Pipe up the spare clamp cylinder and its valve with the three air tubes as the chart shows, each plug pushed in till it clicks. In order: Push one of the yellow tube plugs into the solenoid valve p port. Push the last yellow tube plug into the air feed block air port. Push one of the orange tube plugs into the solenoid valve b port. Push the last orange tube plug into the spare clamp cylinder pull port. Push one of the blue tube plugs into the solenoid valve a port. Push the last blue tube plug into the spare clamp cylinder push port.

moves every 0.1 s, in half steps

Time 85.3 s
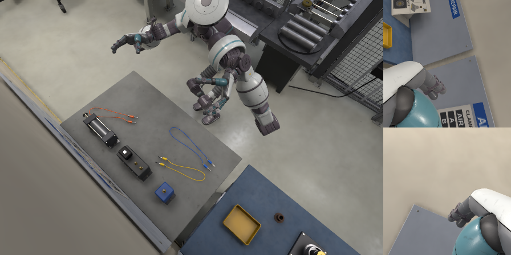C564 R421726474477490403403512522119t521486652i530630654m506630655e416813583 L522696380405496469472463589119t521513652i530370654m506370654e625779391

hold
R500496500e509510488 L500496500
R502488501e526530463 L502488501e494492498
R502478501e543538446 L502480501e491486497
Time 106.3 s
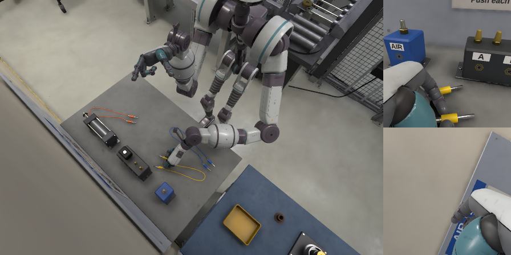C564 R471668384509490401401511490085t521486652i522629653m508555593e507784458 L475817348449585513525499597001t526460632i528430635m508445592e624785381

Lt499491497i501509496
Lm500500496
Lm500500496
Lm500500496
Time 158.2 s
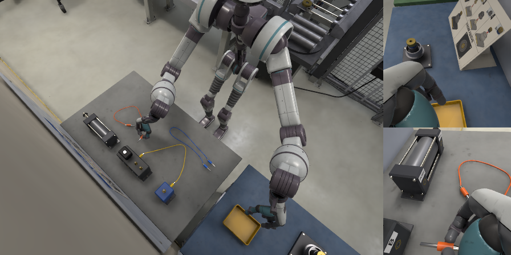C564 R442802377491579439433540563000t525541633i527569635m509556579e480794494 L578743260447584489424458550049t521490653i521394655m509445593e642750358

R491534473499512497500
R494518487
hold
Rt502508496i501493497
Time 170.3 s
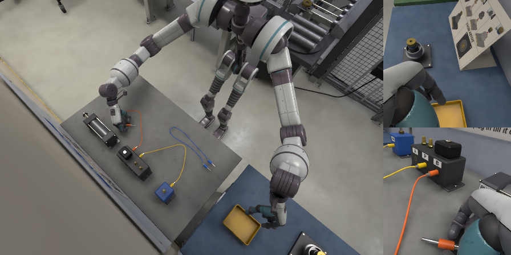C564 R414818403542590493484500401011t525536632i526581635m509555593e445772533 L578743260447584489424458550049t521490653i521394655m509445593e642750358

Rt500504501i501495500
hold
Ri500495501
Ri500495501
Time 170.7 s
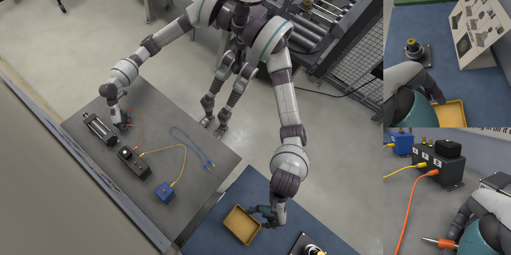C564 R414818404542590494484501401005t525539633i527576635m509555593e445772533 L578743260447584489424458550049t521490653i521394655m509445593e642750358

Ri501495500
Rt499502500i501495500
Rt499503500i501495500
Rt499500500i500499499
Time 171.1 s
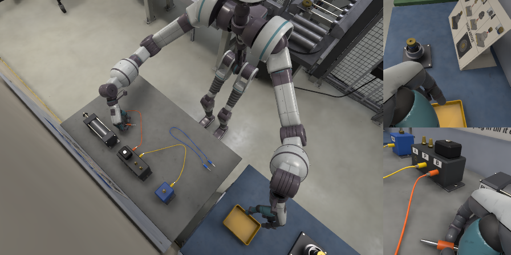C564 R414818403542590493484500401002t525540633i528570636m509555593e445772533 L578743260447584489424458550049t521490653i521394655m509445593e642750358

Rt499503499i500497498m500500497
Rt500506497i501494496m500499496
Rt500507498
Rt500508498i501493497m500500496
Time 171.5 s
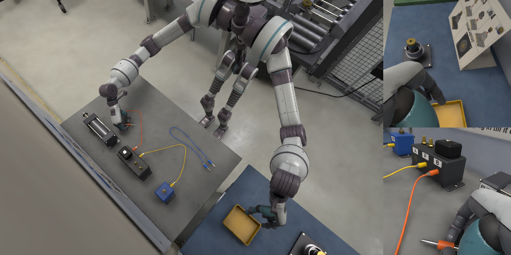C564 R414818404542590493484500401000t525541632i528570635m509554589e445772533 L578743260447584489424458550049t521490653i521394655m509445593e642750358

Rm500500496
Rm500500496
Rm500500496
hold
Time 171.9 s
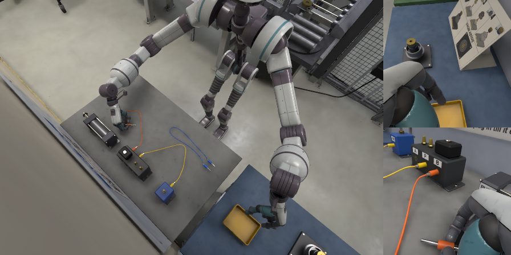C564 R414818404542590493484500401000t525542632i527570635m509554584e445772533 L578743260447584489424458550049t521490653i521394655m509445593e642750358

R500504500i502492497m500500496
R500488500
R497470501501502498500m500501497
R494454504503514499500t500507498i500494497m500501498
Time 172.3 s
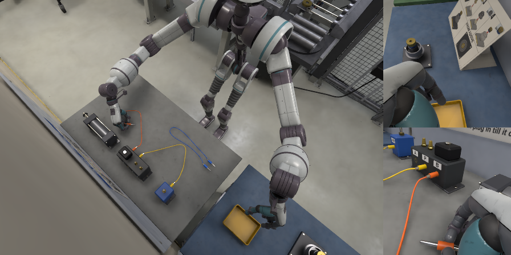C564 R414815403543590493483501401000t525541633i528569636m509554580e444771533 L578743260447584489424458550049t521490653i521394655m509445593e642750358

R495452509504528500500t500504498i499497498m500501498
R496460511507534498500i500497498m500501499
R494470511507536498500t501505498i501496498
R492476510505536498500i501495497
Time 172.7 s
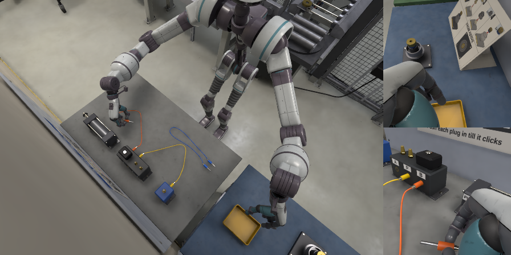C564 R413807405542590489464505407001t524541633i527570635m509556578e443769540 L578742260446584489424458550049t521490653i521394655m509445593e642750358

R491478512506536496500t501506498i501494497
R489478513506536496500t501507497i501493496
R488480515506536496500t501508496
R489482517506536496500
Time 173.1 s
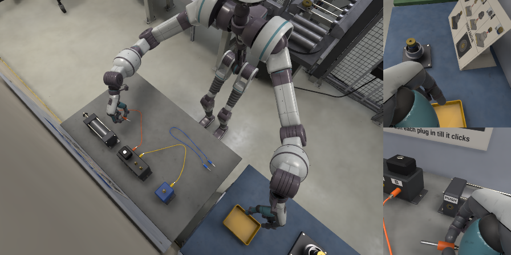C564 R410802408540590481438511422001t524542633i527569635m509556578e443768546 L578743260446584489424458550049t521490653i521394655m509445593e642750358

R489484517506536496500t502509497i502492497
R485486518506536496500
R484488520506536496500
R483490522504536495500
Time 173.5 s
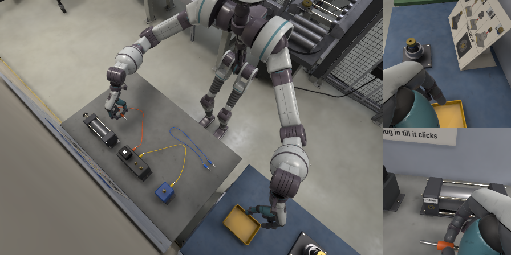C564 R407799411537589474420516443000t525542633i528569636m509556578e443769549 L578743260446584489424458550049t521490653i521394655m509445593e642750358

R483490522504536495500e500498511
R483492522504536495500
R484494520504536495500
R484498520505536493500
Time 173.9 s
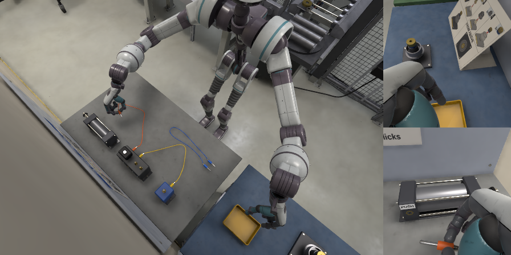C564 R403797416532589466408521467000t525542633i528569636m509556578e444769551 L578743260447584489424458550049t521490653i521394655m509445593e642750358

R484498520503536492500
R483500522502536494500
R483500522502536494500
R483502522503536492500
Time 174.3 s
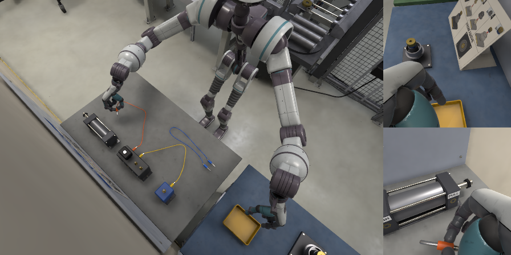C564 R399796420526587459404526494000t525542633i528569636m509556578e446771551 L578743260447584489424458550049t521490653i521394655m509445593e642750358

R483502522501536492500
R482504519500536494500
R482506519500536494500e503506491
R481506516500536494500
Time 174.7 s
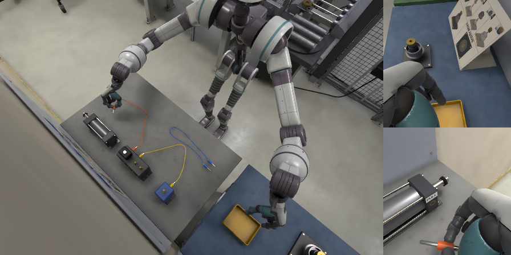C564 R395797424519586453407531520000t525542633i528569636m509556578e447774550 L578743260447584489424458550049t521490653i521394655m509445593e642750358

R481506516500536494500
R482510515498536493500
R481512512498536493500
R481514510498536493500
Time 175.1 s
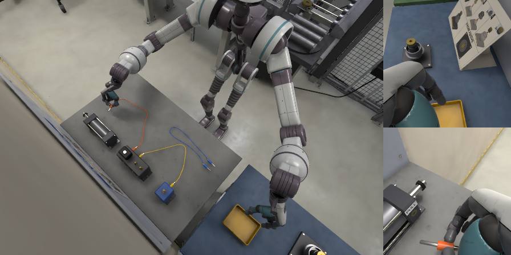C564 R390799428510584447418537543000t525542633i528569636m509556578e449777546 L578743260447584489424458550049t521490653i521394655m509445593e642750358

R480516508498536495500
R482522504498536495500
R481526499498534495500e509514469 L500500500
R477532492497526497500t502509496i500492496e507510470
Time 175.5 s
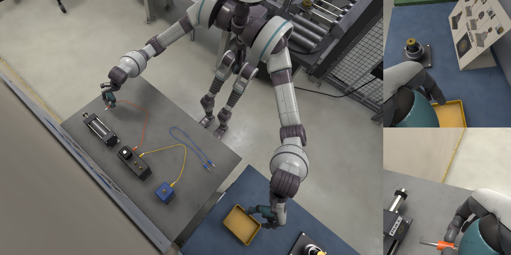C564 R386803429499583444433541562000t525542633i528569636m509556578e452780541 L578743260447584489424458550049t521490653i521394655m509445593e642750358

R475538487498518499500t502508496i500493496e506508472
R484526490t502507497i500494497
Rt502508496
Rt502507497
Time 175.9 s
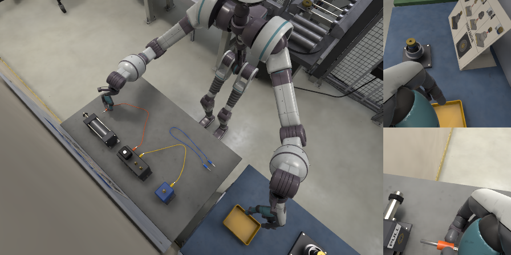C564 R382808427495583444439542567000t525542633i527569636m509556578e453781537 L578743260447584489424458550049t521490653i521394655m509445593e642750358

Rt501504498i501497498
R500502500
R495508492m500500501
R489512483501498498500
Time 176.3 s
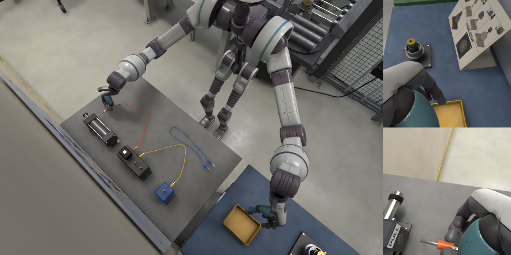C564 R382808427495583444439542567001t526542633i527570636m509556579e453781537 L578743260447584489424458550049t521490653i521394655m509445593e642750358

R484508479
R482504479
R482500480
R484500481
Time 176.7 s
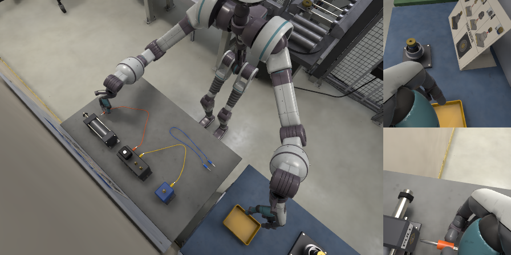C564 R378810422496583444438542567001t526542633i528570636m509556579e452780531 L578743260447584489424458550049t521490653i521394655m509445593e642750358

R484498481500498500500
R484500481
hold
R497500497
